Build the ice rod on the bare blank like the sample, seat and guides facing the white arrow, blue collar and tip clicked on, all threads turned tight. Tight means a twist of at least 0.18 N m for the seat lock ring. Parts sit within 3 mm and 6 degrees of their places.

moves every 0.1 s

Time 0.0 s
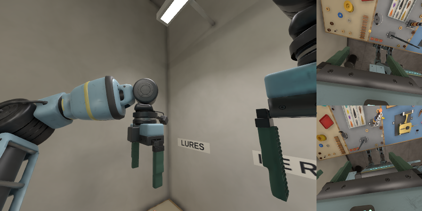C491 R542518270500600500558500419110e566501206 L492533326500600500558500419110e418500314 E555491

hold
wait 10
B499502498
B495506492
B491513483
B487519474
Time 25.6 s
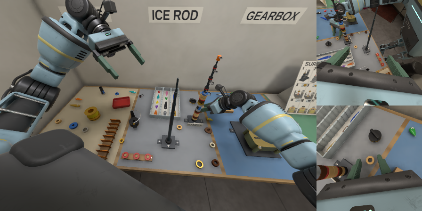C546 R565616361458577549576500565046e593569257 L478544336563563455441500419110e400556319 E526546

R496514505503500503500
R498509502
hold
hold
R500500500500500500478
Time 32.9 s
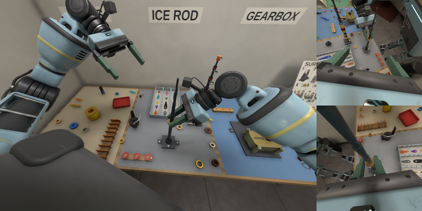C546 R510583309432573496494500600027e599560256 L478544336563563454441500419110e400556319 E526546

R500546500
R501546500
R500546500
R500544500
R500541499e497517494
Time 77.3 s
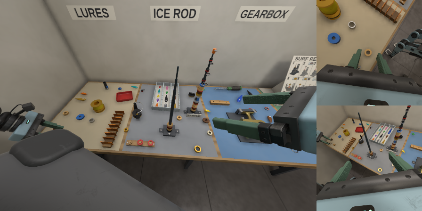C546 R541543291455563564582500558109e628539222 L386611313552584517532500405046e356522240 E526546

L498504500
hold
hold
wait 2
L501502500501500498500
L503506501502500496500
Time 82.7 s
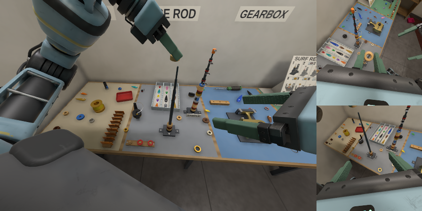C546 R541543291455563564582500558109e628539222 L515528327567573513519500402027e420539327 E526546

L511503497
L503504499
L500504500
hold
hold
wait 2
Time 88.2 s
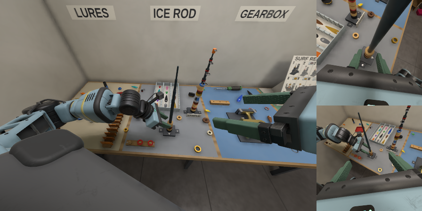C546 R541543291455563564582500558109e628539222 L510605325566574513519500402042e400575312 E526546

L468495493500503501500
L466496491500508503500
L468499489499513505500
L472501487499515506500
L476503482500516507500e486483494
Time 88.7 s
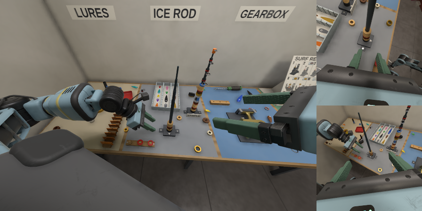C546 R541543291455563564582500558109e628539222 L494604319562579501501500400042e385565306 E526546

L477504475500516508500
L482506473500514507500
L489510475500511505500
L495511483500507503500
L499509492
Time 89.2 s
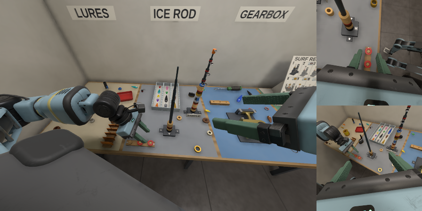C546 R541544291455563564582500558109e628539222 L487609308553584489480500402042e382562304 E526546

L501506497
hold
hold
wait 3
L501503500500500498500
L503506500499500496500
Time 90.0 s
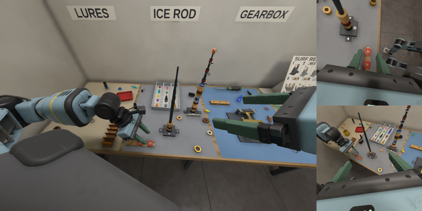C546 R541544291455563564582500558109e628539222 L488610307554583489481500402042e382563304 E526546

L506511500498500493500
L509515500498500490500
L509519500499500490500
L508520499499500493500
L506515499499500496500
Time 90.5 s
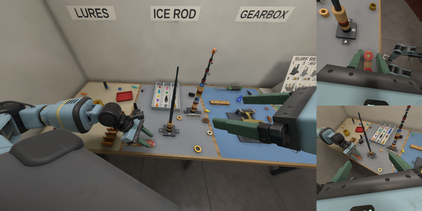C546 R541544291455563564582500558109e628539222 L492619307566574487480500402042e381567301 E526546

L503509500
hold
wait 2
L500500500
hold
hold
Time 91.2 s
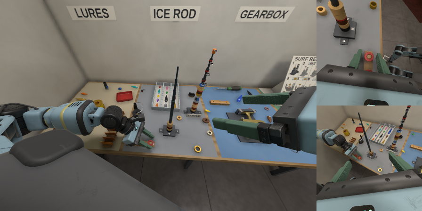C546 R541544291455563564582500558109e628539222 L493621307567573487480500402042e381568301 E526546

L500500500500500500482
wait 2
L500500500
hold
L500500500500500500496
L500496500
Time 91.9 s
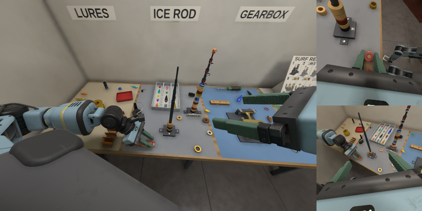C546 R541544291455563564582500558109e628539222 L493621307567573487480500402027e381568301 E526546

L500490500
L500479501
L500466502
L499455505
L499451508500499500500
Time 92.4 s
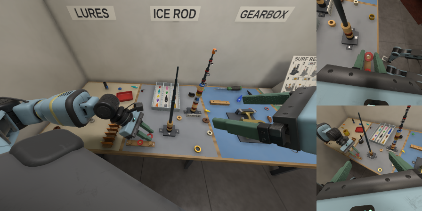C546 R541544291455563564582500558109e628539222 L492604309567573487481500402027e380563302 E526546

L499449510e499481506
L499450512500498500500e501482507
L500450513500497500500e504485508
L501450514500496500500
L502450514500495500500
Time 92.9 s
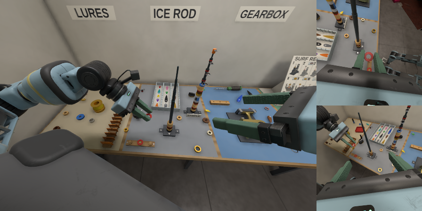C546 R541543291455563564582500558109e628539222 L492577316567574491487500401027e381555306 E526546

L504450514500493500500
L507450513500492500500
L509451513500492500500
L512452513500491499500e525485519
L515451512500489499500e529481520
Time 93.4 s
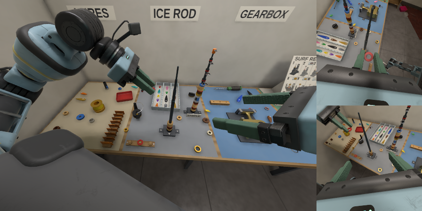C546 R541543291455563564582500558109e628539222 L497550323568573501502500400027e391549315 E526546

L520453510500488500500e534477521
L525456509500487500500
L530462507500486500500
L533468505500486500500
L530479503501488500500
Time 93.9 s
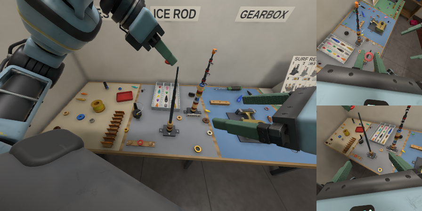C546 R541544291455563564582500558109e628539222 L512530327565574518526500404027e413536325 E526546

L522494501501492499500
L513504500500495499500
L505507500
hold
L500502500
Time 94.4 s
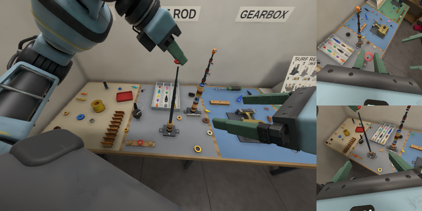C546 R541544291455563564582500558109e628539222 L517531327564573522532500405027e419534327 E526546

hold
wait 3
L499502500
L499505500
L499508500
L500512500
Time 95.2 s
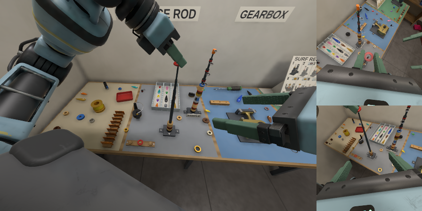C546 R541544291455563564582500558109e628539222 L517533327564573522532500405027e418535327 E526546

L500522500
L500532500
L500540501e487519497
L500544500
L500544500
